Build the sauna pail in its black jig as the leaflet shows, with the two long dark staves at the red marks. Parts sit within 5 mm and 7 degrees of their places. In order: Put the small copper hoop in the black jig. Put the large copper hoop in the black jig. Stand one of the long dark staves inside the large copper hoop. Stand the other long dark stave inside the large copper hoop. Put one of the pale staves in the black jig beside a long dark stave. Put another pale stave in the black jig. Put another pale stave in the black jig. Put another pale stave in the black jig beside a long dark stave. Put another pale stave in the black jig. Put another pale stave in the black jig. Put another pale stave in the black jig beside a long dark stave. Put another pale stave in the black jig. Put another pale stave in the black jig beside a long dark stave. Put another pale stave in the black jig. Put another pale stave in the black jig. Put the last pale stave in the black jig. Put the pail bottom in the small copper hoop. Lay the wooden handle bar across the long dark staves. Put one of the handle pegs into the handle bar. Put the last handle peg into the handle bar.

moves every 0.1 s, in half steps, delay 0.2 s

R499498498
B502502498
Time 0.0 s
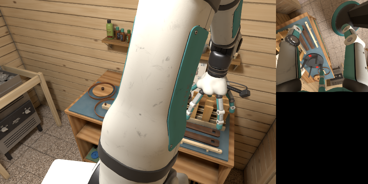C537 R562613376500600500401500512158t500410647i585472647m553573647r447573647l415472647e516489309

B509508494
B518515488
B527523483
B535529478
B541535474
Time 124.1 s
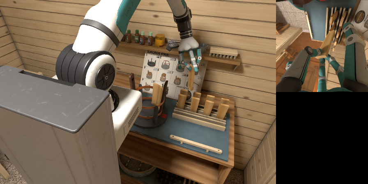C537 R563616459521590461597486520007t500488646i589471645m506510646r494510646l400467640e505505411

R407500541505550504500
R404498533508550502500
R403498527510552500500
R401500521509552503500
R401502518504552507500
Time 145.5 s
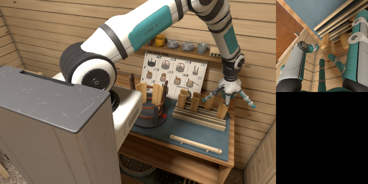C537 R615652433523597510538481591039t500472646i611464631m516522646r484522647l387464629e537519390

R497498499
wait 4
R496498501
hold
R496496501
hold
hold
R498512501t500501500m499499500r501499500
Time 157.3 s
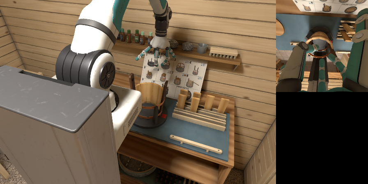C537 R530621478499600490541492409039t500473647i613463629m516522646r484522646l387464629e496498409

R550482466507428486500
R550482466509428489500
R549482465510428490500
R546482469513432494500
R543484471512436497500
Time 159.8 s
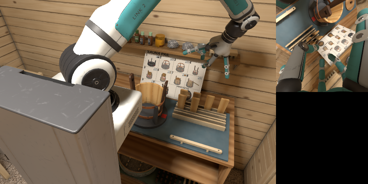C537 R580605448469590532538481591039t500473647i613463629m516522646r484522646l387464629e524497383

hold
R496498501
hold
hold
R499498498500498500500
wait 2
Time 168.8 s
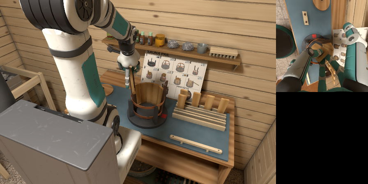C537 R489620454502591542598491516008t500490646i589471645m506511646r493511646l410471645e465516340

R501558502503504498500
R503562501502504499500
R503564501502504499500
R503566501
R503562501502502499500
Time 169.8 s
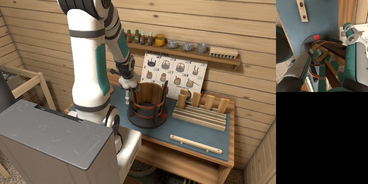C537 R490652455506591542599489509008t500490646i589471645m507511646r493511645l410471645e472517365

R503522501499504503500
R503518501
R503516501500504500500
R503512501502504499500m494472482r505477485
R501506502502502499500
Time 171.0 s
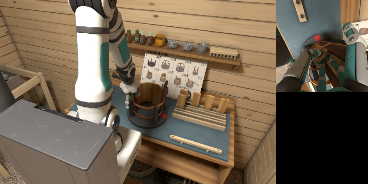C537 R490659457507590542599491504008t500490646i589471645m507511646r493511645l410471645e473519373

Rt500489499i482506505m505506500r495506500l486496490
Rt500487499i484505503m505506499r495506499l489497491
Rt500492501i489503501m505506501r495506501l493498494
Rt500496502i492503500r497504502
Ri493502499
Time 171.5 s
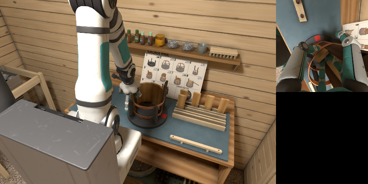C537 R490659457507590542599491504031t500475644i566479651m513518645r487519644l391465631e473519374

Ri493502499r500500501
Ri494502499
Rt500501500i494502498
Ri494502498
R501496497i494502498
R499482498i494502498
R496462498
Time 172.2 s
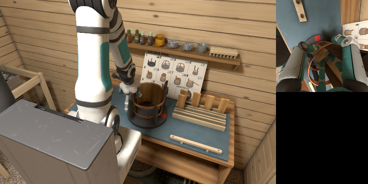C537 R490659457507590542599491504037t500474646i551484648m516522647r485522646l390464630e473519373

R492434496
R488410496
R488388496
R495380496497494499500
R523400499496484498500
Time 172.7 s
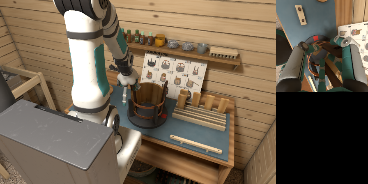C537 R487640456507590542599490504037t500474646i547485647m516522647r485522646l390464630e469516355

R553430500493474497500
R576454502492466496500
R592472500491460494500
R601482499491456494500
R607488500492454491500
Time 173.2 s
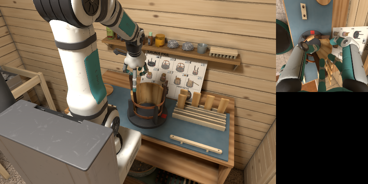C537 R502622456500593538595488530037t500474646i547485647m516522647r485522646l390464630e468515349

R610492498493454490500
R610498498493454490500
R611506500495454489500
R611518500495456489500
R610530498497458488500
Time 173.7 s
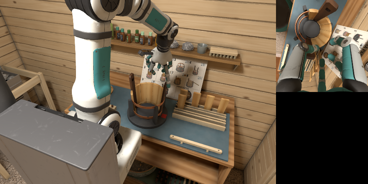C537 R531621456492595530572484568037t500474646i547485647m516522647r485522646l390464630e480517364

R607542498497460488500
R599552496498466489500
R581566498499472491500
R557576498500480493500
R529580500
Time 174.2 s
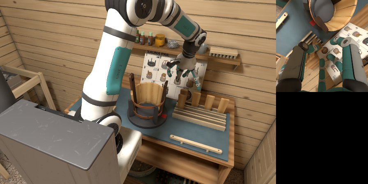C537 R558634455491597524542482589037t500474646i546485647m516522647r485522646l390464630e498526378

R509572499501498497500
R501554497
R499536498
hold
R499502498
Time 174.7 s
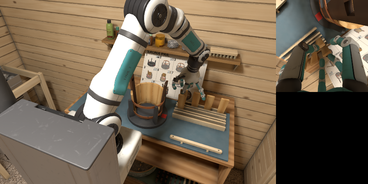C537 R563651455491597523538481591037t500474646i546485647m516522647r485522646l390464630e506532384

hold
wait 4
R496498498
hold
hold
hold
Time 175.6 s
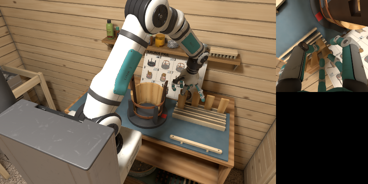C537 R562652455492597524538481591037t500474646i546485647m516522647r485522646l390464630e506532384

R499512503
R501526504
R499538506
R500540507
R502538506502500499500
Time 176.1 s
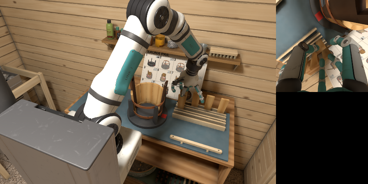C537 R562655456491597523538481591037t500474646i546485647m516522647r485522646l390464630e507533386

R501530504
R498518501
hold
hold
hold
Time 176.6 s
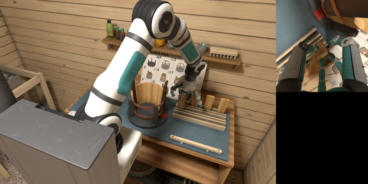C537 R562664458492597524538481591037t500474646i546485647m516522647r485522646l390464630e511537389

Rt500511502m495494501r504494501
Rm495493500
Rt500512501m494492499r505493500
Rt500509498m493490496r507491497
Rm493490496r507490496
Rm493490495r507490495
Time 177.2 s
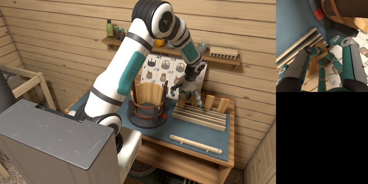C537 R562664458492597524538481590021t500484648i546485647m511516647r488517647l390464630e511537389

Rt500506497m493489494r507489494
Rt500509496m493489494r507489494
Rt500513494r507488493
Rt500516492
Rt500519489r507489492
Rt500522487
hold
R501494497
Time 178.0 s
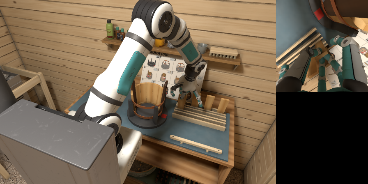C537 R562664458492597524538481590008t500488648i546485647m506510646r493510646l390464630e511537389

R501478497
R499458498
R498438497
R498418497
R499396498
R499380498
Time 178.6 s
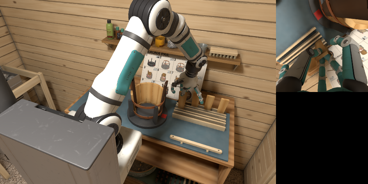C537 R562653457492597524538481590008t500488648i546485647m506510646r493510646l390464630e506532385

R499374498
R488382503498502501500
R461402517498508501500
R427432528497516502500
R401466528497522502500
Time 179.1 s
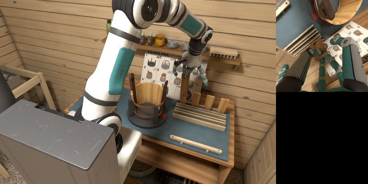C537 R560622458492597524540481590008t500488648i546485647m506510646r493510646l390464630e495524377

R387490519497526502500
R382498498496526505500
R383500478496526505500
R390502459498526504500
R392502448498524504500
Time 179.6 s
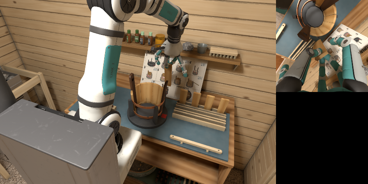C537 R535616463495597522557485581008t500488648i546485647m506510646r493510646l390464630e483519371

R393502442496524505500
R399502443496524505500
R411502447497520507500
R429502456498516504500
R451502470498512504500
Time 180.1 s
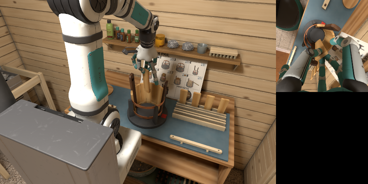C537 R506617450498598520575488565008t500488648i546485647m506510646r493510646l390464630e469515352

R470500484498508504500
R488500493
hold
R503498498
hold
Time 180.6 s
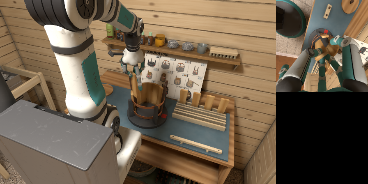C537 R493618444497598519581491558008t500488648i546485647m506510646r493510646l390464630e466516343

hold
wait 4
R503500498
hold
hold
hold
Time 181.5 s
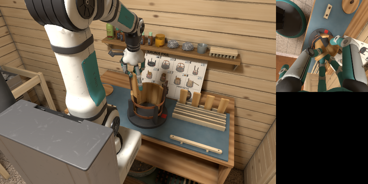C537 R494618443497598519581491558008t500488648i546485647m506510646r493510646l390464630e466516343

R500512500502500499500
R499528503502502499500
R498544504502504499500
R499554506503504498500
R499560503
R501562502502504499500
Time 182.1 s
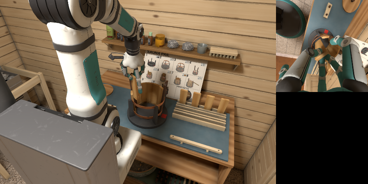C537 R493625444498598520582490556008t500488648i546485647m506510646r493510646l390464630e467515347

R501564502
R501562502502502499500
R502560499502502499500
R503556501500504500500
R501544502
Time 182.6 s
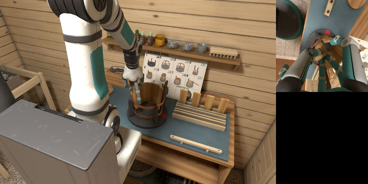C537 R493643446500598521583488554008t500488648i546485647m506510646r493510646l390464630e471516359

R501534502499504503500
R501528502498504504500
R501524502498504504500
R501520502
R501518502500504500500
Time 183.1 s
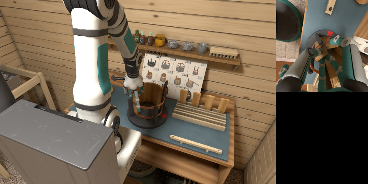C537 R493654447499598519585491551008t500488648i546485647m506510646r493510646l390464630e474518369

R501514502502504499500
R501512502502504499500
hold
hold
Rt500503498
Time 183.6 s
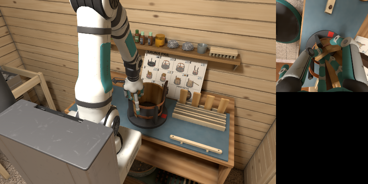C537 R493658448499598520587491548008t500488648i546485647m506510646r494510646l390464630e475519373

Rt500505496
Rt500507495
Rm495492495r506491494
R498502497t500504498m498497498r503497498l499500500
Rt500501500m500501500r500501500l500501500
Rt500500501m500501500l501500500
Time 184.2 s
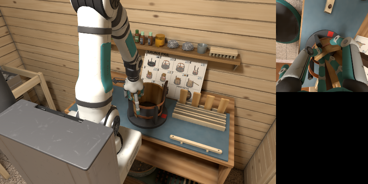C537 R493658448500598520587491548008t500486648i546485647m506509646r493509645l389464630e475519373

R501500497t500499501m500501500r499501500
Rt500498500m501500499
R501498497t500495500i515495502m502501500r498501500l498499499
R498486497t500492499i530490501m505504500r495505500l496499498
R497468495t500488499i547485493m507508500r492509500l497499499
R493440493t500490499i538488491m507509500r492510500l498500499
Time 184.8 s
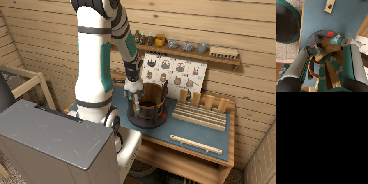C537 R493658448499598520587491548014t500484647i553483648m508512646r492512646l390464630e475519372

R490416490i533489485m506508500r494508500
R490394490i518494490m503504500r498504500
R498382489497498499500i512496492
R530396494494492494500i507498495
R573422501489486491500i506498495
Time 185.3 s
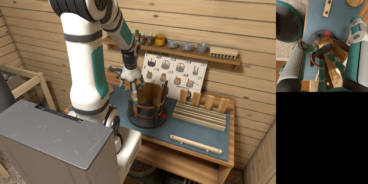C537 R491634446500598520587490549039t500473647i606466635m516522646r484523646l387464629e469515352

R605452509487484487500i505498496
R619474511485482486500
R623486511485480486500
R625490510486480483500
R625492510488480482500
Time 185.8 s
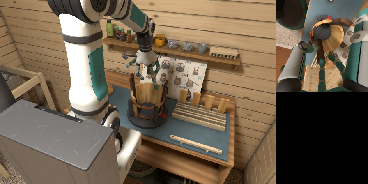C537 R514621447507599511578488561039t500473647i613463629m516522646r484523646l387464629e470516355

R624494508488480482500
R624498508489482481500
R625502510489482481500
R625508510490480482500
R624514508492480481500
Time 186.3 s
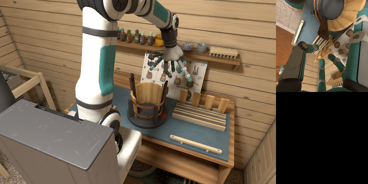C537 R550620449523597501562485577039t500473647i613463629m516522646r484523646l387464629e483519371

R622524509492482481500
R621532507493484483500
R619540509496484483500
R617546508496484483500
R600558505497486485500
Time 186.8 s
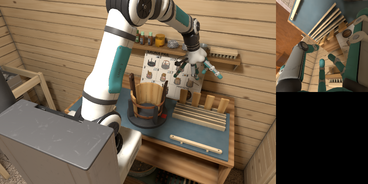C537 R580625452535594499548483586039t500473647i613463629m516522646r484523646l387464629e495525381

R580570504498490487500
R550576502499494491500
R522580500
R504568499
R499548498
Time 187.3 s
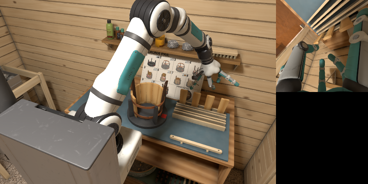C537 R601642453544590500538482591039t500473647i613463629m516522646r484523646l387464629e509536390

R499524498502498499500
R499510498
hold
hold
hold
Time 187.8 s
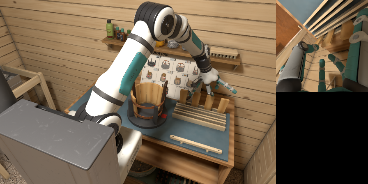C537 R602652453544590501537481591039t500473647i613463629m516522646r484523646l387464629e512540393

hold
hold
R498496497
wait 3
R498514501t500503500m499498500r501499500
R501528504t500505500m498497500r502497500
R502538506t500505500
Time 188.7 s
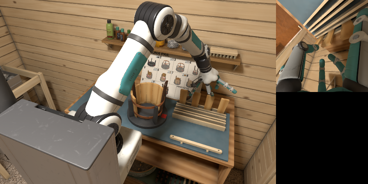C537 R602651453544590501537481591039t500473647i613463629m516522646r484523646l387464629e512540393

R502540506497500499500t500505500m497497500r502497500
R502536506t500505500m497497500r502497500
R501530504t500505500m497497500r502497500
R500518500t500505500m498496500r502497500
R499506498t500505500m498496500r502497500
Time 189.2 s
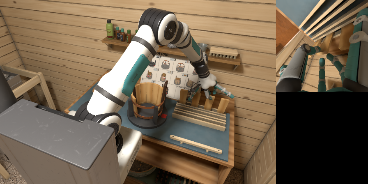C537 R602662455544590499537482591027t500480647i613463629m513518646r486519646l387464629e515546397

Rt500505500m498496500r502497500
Rt500505500m497496500r502497500
Rt500505500m497496500r502497500
Rt500501500m499500500r502496501
Rm500500499r502496500
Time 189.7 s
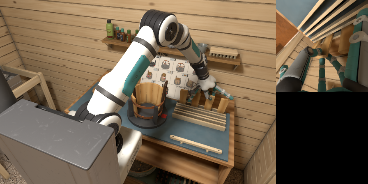C537 R602664455544590500537482591015t500488647i613463629m509513647r490515646l387464629e516547398

R499492498r501498500
R499478498t500512493i499501501m494491495r504494495l502500502
R498458497t500524485i496501503m488483489r510486489l505501504
R498436497t500532475i494502506m484476481r515479481l506501505
R499416496t500530477i494502505r513479483l506502505
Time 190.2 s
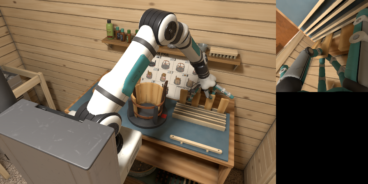C537 R602661455544590500537482591011t500489647i612464630m508512646r492513646l388464630e516546397

R501392497i494502505l506502505
R499376498i494502505m487476482l506502505
R499370498i494502504l506502504
R487382492500496500500i494502504m488476482r511479484l506502504
R458408473498484501500i495502504l506502504
